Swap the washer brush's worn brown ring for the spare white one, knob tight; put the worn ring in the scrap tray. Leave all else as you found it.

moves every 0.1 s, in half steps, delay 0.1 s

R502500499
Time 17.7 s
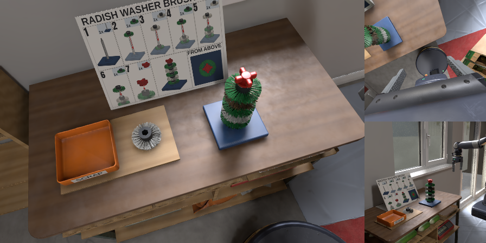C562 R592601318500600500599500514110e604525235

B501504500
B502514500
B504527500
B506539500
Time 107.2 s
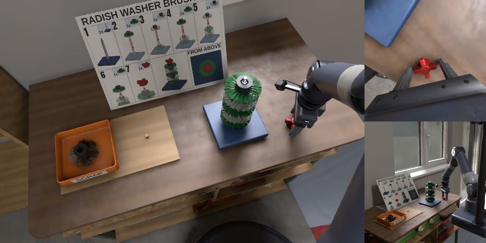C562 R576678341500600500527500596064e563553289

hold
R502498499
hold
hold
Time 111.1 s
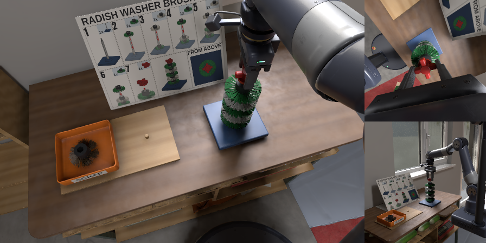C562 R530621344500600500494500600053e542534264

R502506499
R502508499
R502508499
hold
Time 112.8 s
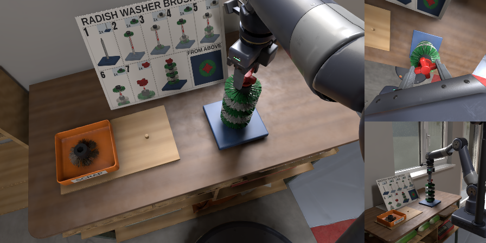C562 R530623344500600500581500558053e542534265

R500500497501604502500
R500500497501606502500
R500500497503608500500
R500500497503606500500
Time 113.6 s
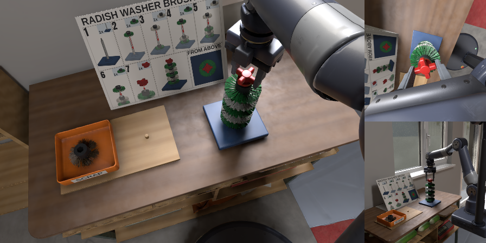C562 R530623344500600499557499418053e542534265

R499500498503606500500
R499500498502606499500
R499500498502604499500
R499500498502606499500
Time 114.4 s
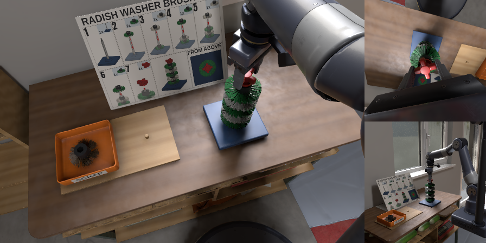C562 R530623344499600499417499444053e542534265

hold
hold
hold
R500500500502500499510
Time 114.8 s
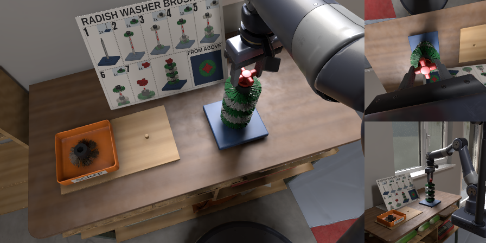C562 R530623344499600499408499460053e542534265

hold
hold
hold
R502498499500476500500
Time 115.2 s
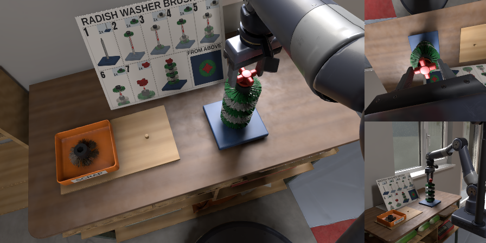C562 R530623344500600500408500460063e542534265

R502498499500434500500
R502498499500406500500
R500500497500396500500
R500500497500396500500
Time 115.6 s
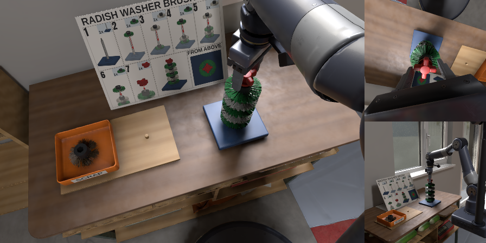C562 R530623344500600500448500414063e542534265

R502498499500396500500
R502498499500398500500
R502498499500396500500
R502500499500396500500
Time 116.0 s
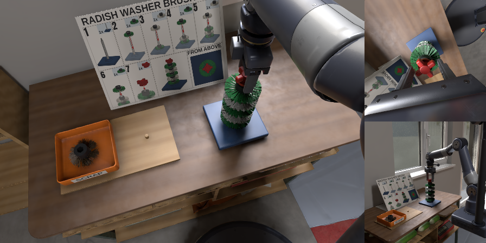C562 R530623344500600500523500403063e542534265

R502498499500396500500
R502498499500394500500
R502498499500394500500
R500500497500396500500
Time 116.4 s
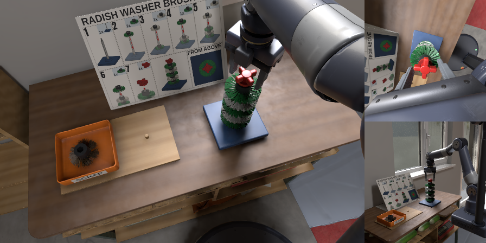C562 R530623344500600500585500448063e542534265

R500500497500394500500
R500498500502396499500
R500498500502396499500
R502498499499396498500
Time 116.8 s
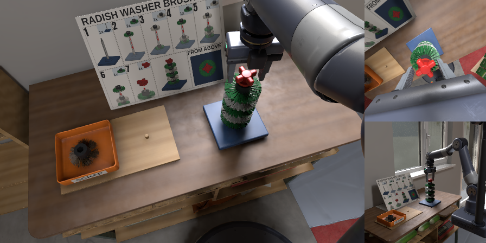C562 R530623344500600500599500513063e542534265

R502498499499394498500
R502500499500396500500
R500500497500396500500
R502498499500394500500
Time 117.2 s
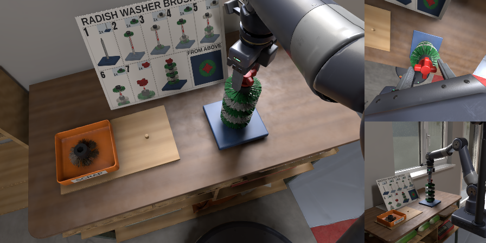C562 R530623344500600500553500585063e542534265

R502498499500394500500
R502500499500396500500
R500500497499396498500
R500498497499420498500
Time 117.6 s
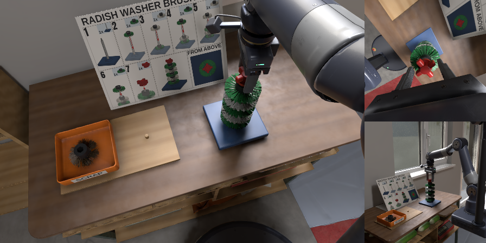C562 R530623344500600500477500597063e542534265

R502498499500460500500
hold
hold
hold
R502498499500500500477
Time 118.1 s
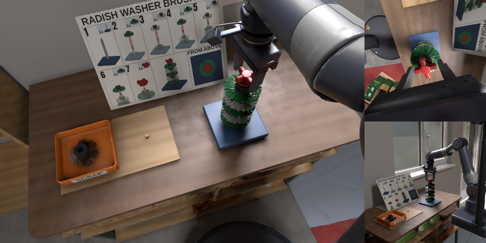C562 R530623344500600500460500592063e542534265

hold
hold
hold
R500500497500524500500
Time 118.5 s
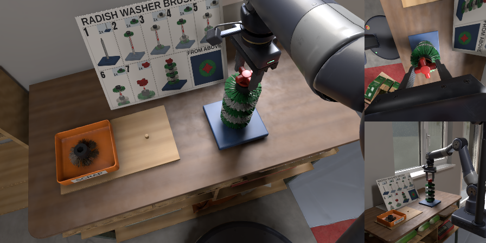C562 R530623344500600500460500592053e542534265

R500500497500566500500
R500500497501594502500
R500500497503604500500
R502500499503606500500
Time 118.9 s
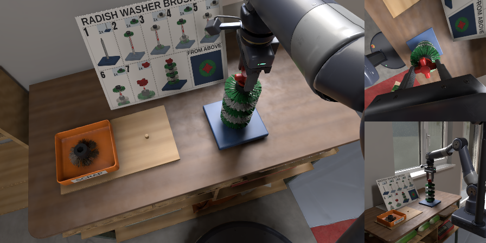C562 R530623344500600500510500599053e542534265

R502500499503604500500
R502500499502606499500
R502500499502604499500
R502500499502604499500
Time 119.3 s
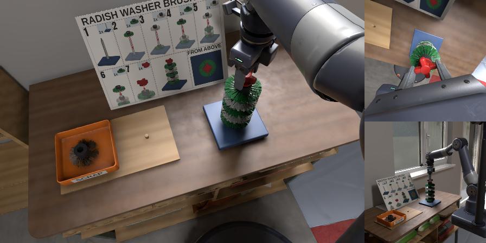C562 R530623344500600499578501563053e542534265

R502500499502604499500
R502500499502604499500
R502500499502604499500
R502500499502604499500
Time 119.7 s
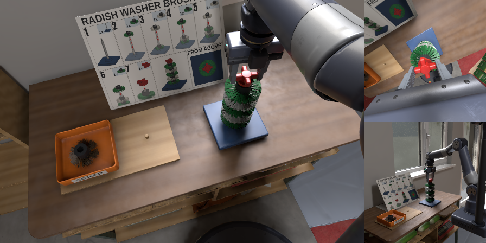C562 R530623344500600499600500490053e542534265

R502500499502606499500
R502500499502604499500
R502500499502606499500
R502500499502606499500
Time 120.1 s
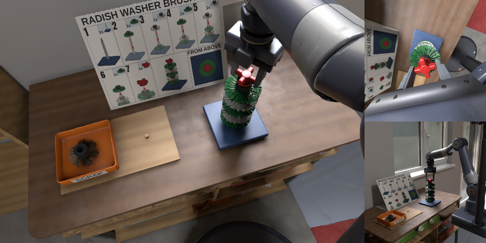C562 R530623344499600500563500423053e542534265

R502500499502606499500
R502500499502604499500
R502500499502604499500
R502502499502604499500
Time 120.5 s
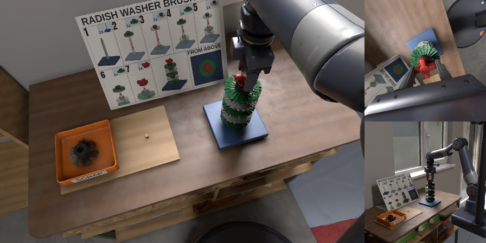C562 R530623344500600500490500400053e542534265

R502502499502606499500
R502502499500604500500
R502502499500604500500
R502502499502582499500
